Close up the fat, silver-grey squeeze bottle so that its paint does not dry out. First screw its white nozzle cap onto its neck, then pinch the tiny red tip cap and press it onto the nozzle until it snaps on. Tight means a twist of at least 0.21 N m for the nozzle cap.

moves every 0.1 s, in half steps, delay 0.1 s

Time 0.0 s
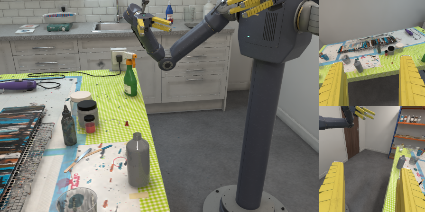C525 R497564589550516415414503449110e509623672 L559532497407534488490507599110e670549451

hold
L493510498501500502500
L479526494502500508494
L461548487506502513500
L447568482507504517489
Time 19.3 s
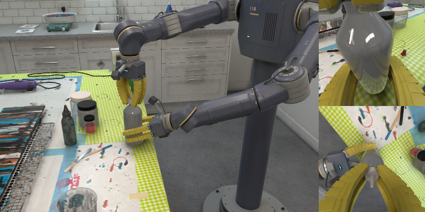C525 R476612498500600500416500554016e509559577 L473642498412538528531500595064e605586476

R502500499500534500500
R500502500500534500500
R499500498500534500500
R500500500500534500500
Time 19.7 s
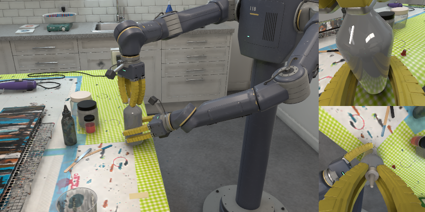C525 R476612498500600500432499573016e509559577 L473642498412538528531500595064e605586476

R500500500500534500500
R500502500498542501500e497496503
R500500500498566501500e495494504
R500500500500584500500
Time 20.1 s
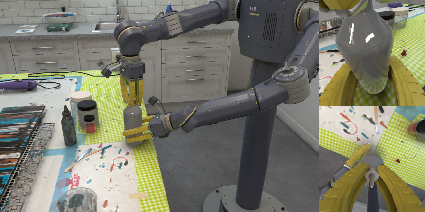C525 R476612498499600500457499590016e509559577 L473642498412538529531500595064e605586476

R500500500499570498500
R502500499500548500500
R500500500498536501500e495496504
R500500500498534501500
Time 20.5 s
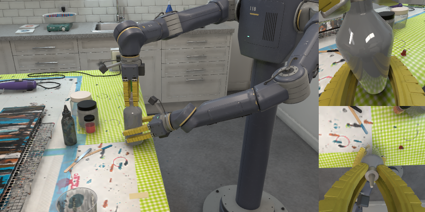C525 R476612498500600500502500600016e510559577 L473642498412538528531500595064e605586476

R500500500500534500500
R500500500500536500500
R499500498500556500500
R500502500500582500500
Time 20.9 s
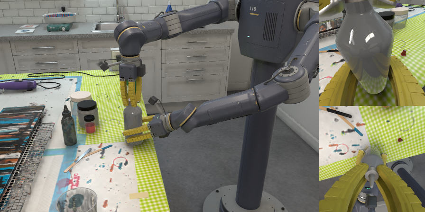C525 R476612498500600500529500596016e509558577 L473642498412538528531500595064e605586476

R500502500500598500500
R500502500498602501500e495498504
R500502500498604501500
R500502500500604500500
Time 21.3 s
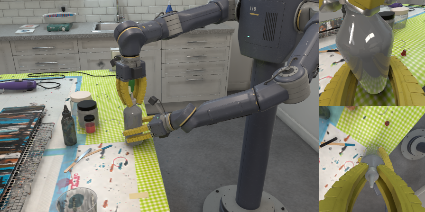C525 R476612498499600500584500554016e509559577 L473642498412538528531500595064e605586476

R500500500500604500500e500500500
R500502500500606500500
R500502500498608501500
R500502500498610501500
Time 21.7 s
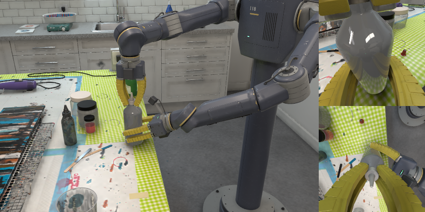C525 R476612498500600500598500479016e510559577 L473642498412538528531500595064e605586476

R500502500500584500500
R500500500499542498500
hold
hold
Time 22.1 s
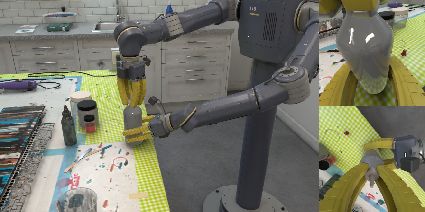C525 R476612498500600500577500436016e510560576 L473642498412538528531500595064e605586476

R500500500500500500512
hold
hold
hold
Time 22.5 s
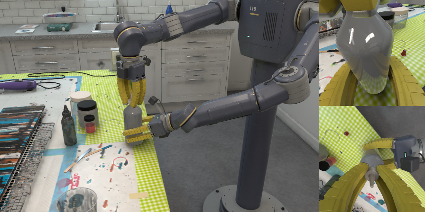C525 R476612498500600500577500436016e510560576 L473642498412538528531500595064e605586476

hold
hold
R500500500500492500500
R500500500500454500500e493486506
